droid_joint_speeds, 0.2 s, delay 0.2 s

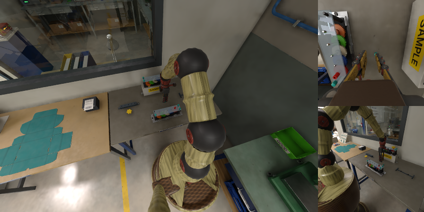R joints 6 18 34 89 0 40 -95, 593 -60 89, -2 0 -100, 100 -3 -2, 30. Torso joints 273. Base. Camera 45 169 891, 51 -17 -84, -31 -95 0

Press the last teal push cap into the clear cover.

[0.01, 0.09, 0.02, -0.05, 0.00, -0.06, -0.01, 0.78, 0.000, 0.000, 0.000, 0.00]
